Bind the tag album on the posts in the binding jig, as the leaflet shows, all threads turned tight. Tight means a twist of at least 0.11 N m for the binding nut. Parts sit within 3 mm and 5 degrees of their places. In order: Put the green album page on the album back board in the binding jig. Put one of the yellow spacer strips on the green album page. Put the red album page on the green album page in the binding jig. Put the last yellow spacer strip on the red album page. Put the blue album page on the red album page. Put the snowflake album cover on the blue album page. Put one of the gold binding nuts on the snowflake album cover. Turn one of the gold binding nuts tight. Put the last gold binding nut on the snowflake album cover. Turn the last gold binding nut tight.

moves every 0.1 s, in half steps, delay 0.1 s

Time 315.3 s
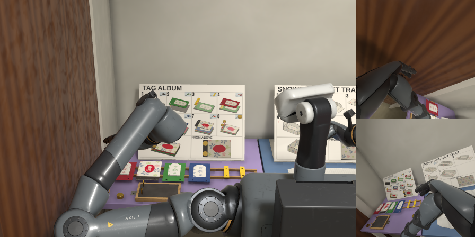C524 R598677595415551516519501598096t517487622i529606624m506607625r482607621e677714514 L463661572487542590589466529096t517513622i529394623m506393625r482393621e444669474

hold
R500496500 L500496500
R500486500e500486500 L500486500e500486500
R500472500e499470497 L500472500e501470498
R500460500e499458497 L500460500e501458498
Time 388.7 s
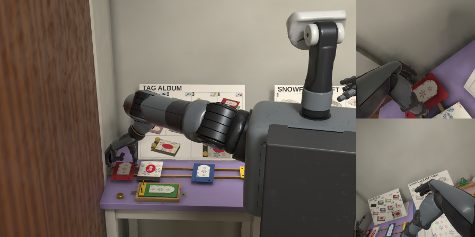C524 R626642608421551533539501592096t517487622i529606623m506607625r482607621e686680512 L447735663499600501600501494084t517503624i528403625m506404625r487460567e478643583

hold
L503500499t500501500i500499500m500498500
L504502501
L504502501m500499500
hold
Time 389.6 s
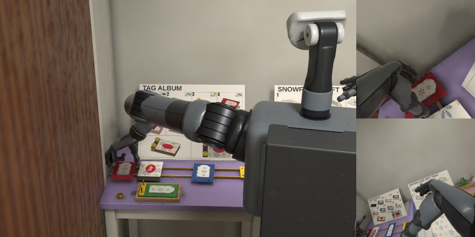C524 R626642607421551533539501592096t517487622i529606623m506607625r482607621e686680512 L448736663499600501600501494086t517505624i528402625m506402625r487460567e478643584

L497506501t500502500i500498500m500498500
L493512500
L493516500
L494516498
L498514499
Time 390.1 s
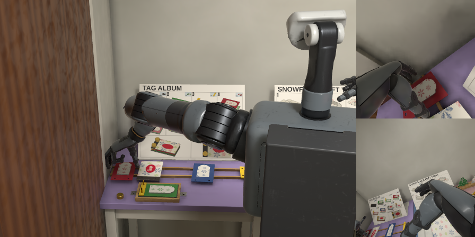C524 R626642608421551533539501592096t517487622i529606623m506607625r482607621e686680512 L447738663499600501600501494090t516507624i528400625m506400625r487460567e479646584

L497512501
L497510501
L498508499
hold
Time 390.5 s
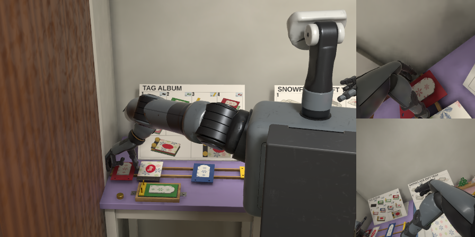C524 R626642607420551533539501592096t517487622i529606623m506607625r482607621e686680512 L446740663499600501600501494090t516507624i528400625m506401625r487460567e480647585

hold
L500502500t501503499i500497499m500495499
L503498499m500494499
Lt501504499m500494499
Li500498500m500495499
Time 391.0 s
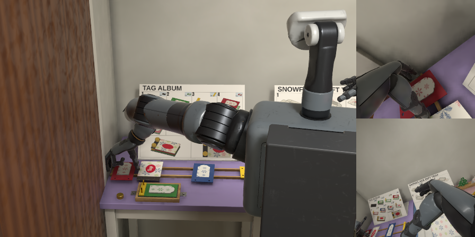C524 R626642608421551533539501592096t517487622i529606623m506607625r482607621e686680512 L447740663499600501600501494095t517509623i529398624m506397624r487460567e480647585

L503498499
hold
Lt499499500m500499500
hold
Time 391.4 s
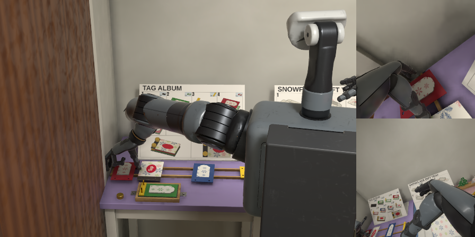C524 R626642608420551533539501592096t517487622i529606623m506607625r482607621e686680512 L447740663499600501600501494096t517510623i529396624m506394624r487460567e480646585

hold
Lm500500501
Lt500498501i500502501m500503501
hold
L498500499m500503500
L498502499
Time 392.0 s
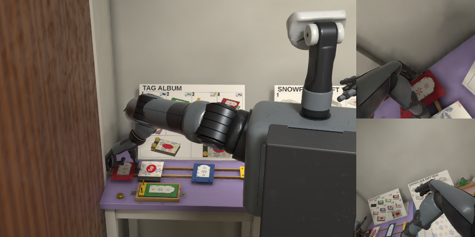C524 R626642608421551533539501592096t517487622i529606623m506607625r482607621e686680512 L447740663499600501600501494094t517508623i529398625m506397625r487460567e480646584

L500504500
L500504500
L500504500
hold
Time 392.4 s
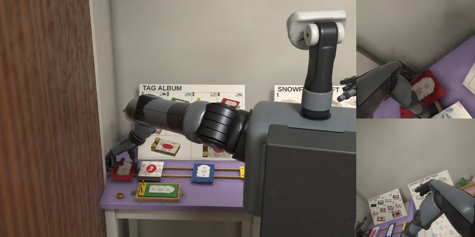C524 R626642607420551533539501592096t517487622i529606623m506607625r482607621e686680512 L447740663500600501600501494094t517508623i529398625m506398625r487460567e480647585

L500506500
hold
Lt501500500
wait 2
L500494500t501496501i500502500m500502500
L501484498t500495501i500504500m500504500
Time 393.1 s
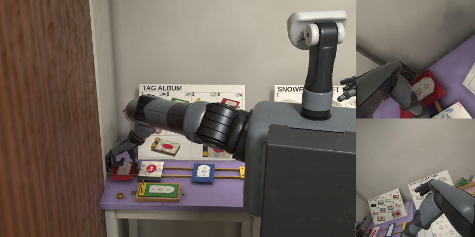C524 R626642607420551533539501592096t517487622i529606623m506607625r482607621e686680512 L447740663500600501600500494093t517508623i529399625m506398625r487460567e480647584

L500478500i500504500m500504500
L500478500i500499500m500501500
L500482500t500494501i500501501m500502500r500500498
L500488500t500501500i500499500m500501500r500500499
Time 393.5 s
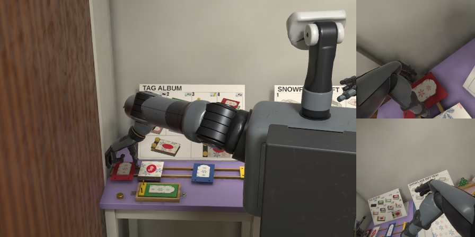C524 R626642607420551533539501592096t517487622i529606623m506607625r482607621e686680512 L447736663499600501600501494086t517503624i528401625m506401625r487460567e478644584

Lt500497501i500503500m500502500
L500498500t500495501i500504500m500504500r500500497
Lt500491501i500505500m500504500
Lm500504500
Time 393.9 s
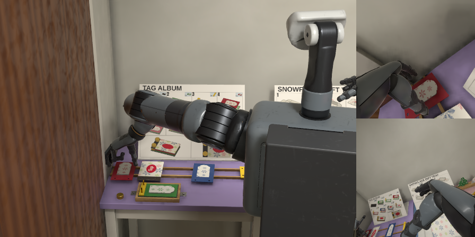C524 R626642608421551533539501592096t517487622i529606623m506607625r482607621e686680512 L447735663499600501600501494076t517498625i528405626m506405625r487460564e478643583

Lt500509498i500495499m500495500r500500503
L503500499
L504502501
L504502501t500504499
